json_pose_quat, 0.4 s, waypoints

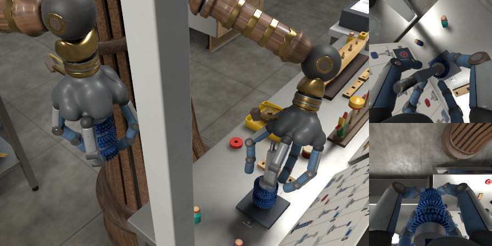R 547 -298 282, 0 0 -100, 38 92 0, 51, tips 0 -33 177, 33 1 176, 0 37 177, -37 1 177. L 676 59 114, 25 -44 -86, -87 -49 0, 77, tips 0 72 179, 42 0 178, 0 -25 179, -42 0 179. Base. Camera 1134 -376 832, -68 30 -66, 43 90 -3
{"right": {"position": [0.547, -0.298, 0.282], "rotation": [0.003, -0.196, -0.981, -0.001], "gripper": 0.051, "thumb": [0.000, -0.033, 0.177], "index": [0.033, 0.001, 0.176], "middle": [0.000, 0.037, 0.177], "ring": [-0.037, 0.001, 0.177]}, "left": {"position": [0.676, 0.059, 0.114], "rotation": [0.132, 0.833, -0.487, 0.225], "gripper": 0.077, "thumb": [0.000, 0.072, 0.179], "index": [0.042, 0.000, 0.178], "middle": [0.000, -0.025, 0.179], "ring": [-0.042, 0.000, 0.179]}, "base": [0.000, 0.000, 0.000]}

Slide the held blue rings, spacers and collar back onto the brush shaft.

{"right": {"position": [0.547, -0.299, 0.283], "gripper": 0.036, "thumb": [-0.002, -0.013, 0.167], "index": [0.003, 0.006, 0.160], "middle": [-0.006, -0.006, 0.150], "ring": [0.007, 0.008, 0.149]}, "left": {"position": [0.677, 0.056, 0.240], "rotation": [0.025, 0.861, -0.506, 0.044], "thumb": [0.000, 0.072, 0.178]}}
